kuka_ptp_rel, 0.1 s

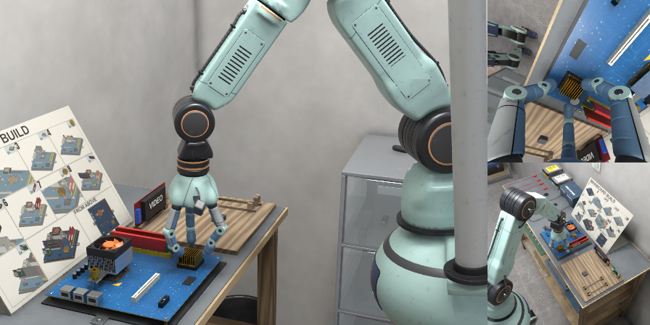R joints -22 24 114 -5 35 28, 407 168 62, 2 1 -100, 100 -4 2, 45, tips 0 -30 146, 27 15 146, -27 15 146. Torso joints 283. Base. Camera 3 1193 605, 27 -91 -32, -96 -28 0

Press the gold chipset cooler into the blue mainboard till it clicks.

PTP_REL {A1 -0.03, A2 0.05, A3 -0.11, A4 0.00, A5 0.04, A6 0.02}
